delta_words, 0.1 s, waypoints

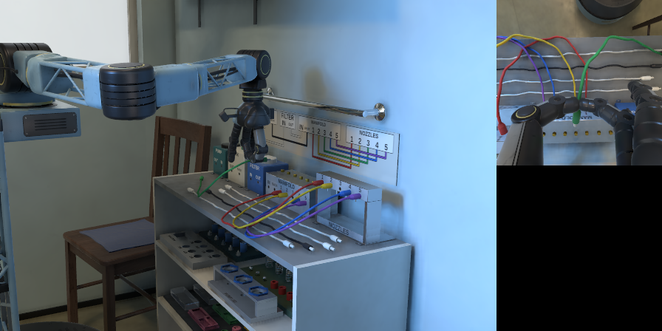R 15 339 1644, 1 100 2, -40 -1 92, 0, tips 0 -11 158, 30 94 177, 0 7 160, -30 95 177. Camera 491, 0 21 98, 100 0 0

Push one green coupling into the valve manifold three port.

R right 40 down 90 near 28 tipnear 1 ccw 8t500518487i500499500m500471478r500500500
